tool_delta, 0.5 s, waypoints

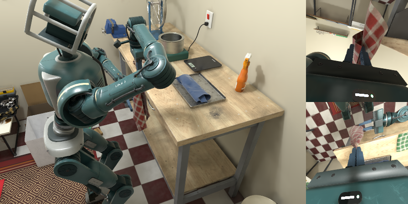R -67 513 897, 1 100 0, -30 0 95, 2. L -107 749 923, 34 21 -92, 94 0 35, 20. Base. Camera 1647, -1 61 79, 100 1 0

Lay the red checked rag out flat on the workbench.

R500500499500500499502 L500500500500500500490 B500500500
